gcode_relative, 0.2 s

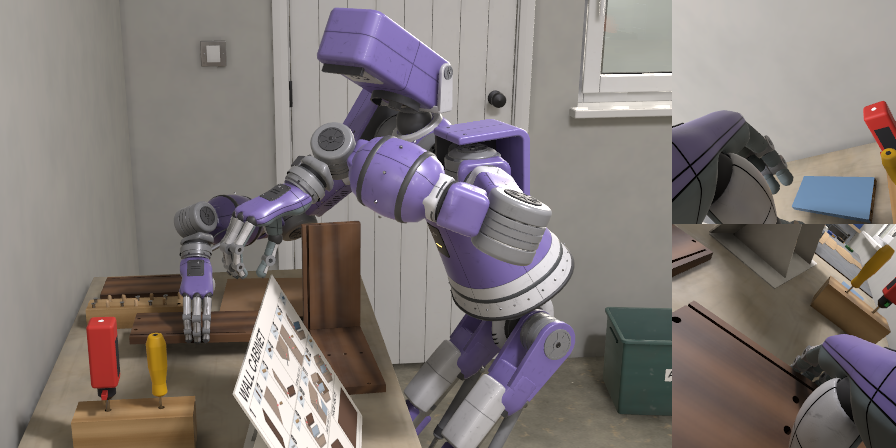R 502 -123 46, 1 2 -100, 26 96 2, 96, tips 15 -18 119, 21 113 120, 4 113 121, -12 113 119. L 520 321 323, 25 6 -97, -93 -25 -26, 34, tips 15 -22 124, 21 -71 125, 4 -71 125, -13 -71 121. Base. Camera 845 1588 791, -33 -90 -29, -94 35 -1

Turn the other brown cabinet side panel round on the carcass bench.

T1 G91 G1 X4.8 Y1.2 Z28.1 A0.0 B0.0 C-2.3 S96.0
T2 G91 G1 X0.0 Y0.0 Z0.0 A0.0 B0.0 C0.0 S34.5
